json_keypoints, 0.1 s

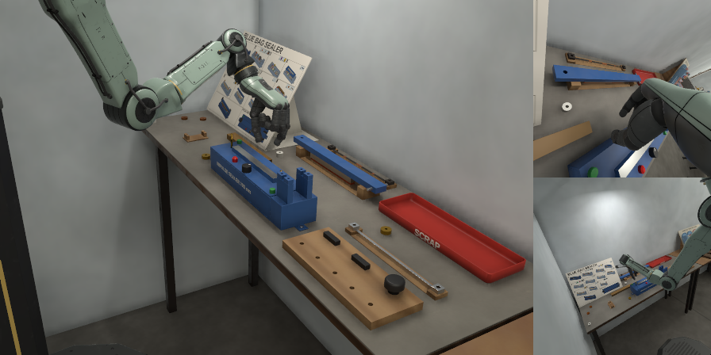R 598 25 96, -15 -10 -98, 53 -84 0, 19, tips 19 30 148, 20 82 150, 8 53 89, -13 48 80. Base. Camera -225 -1154 671, 51 74 -43, 83 -56 2
{"arm": {"points": [615.9, 36.2, 214.2, 587.1, 41.0, 96.2, 607.9, 8.1, 96.2], "thumb": [19.2, 29.6, 148.4], "index": [20.2, 82.2, 149.9], "middle": [8.0, 53.0, 88.9], "ring": [-13.3, 48.2, 79.9]}, "base": [0.0, 0.0, 0.000]}

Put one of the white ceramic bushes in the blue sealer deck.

{"arm": {"points": [656.6, 66.7, 196.3, 623.7, 66.8, 79.3, 646.6, 35.8, 79.2], "thumb": [19.5, 30.5, 149.1], "index": [20.0, 82.2, 149.8], "middle": [8.1, 53.5, 88.9], "ring": [-13.3, 48.2, 80.0]}}
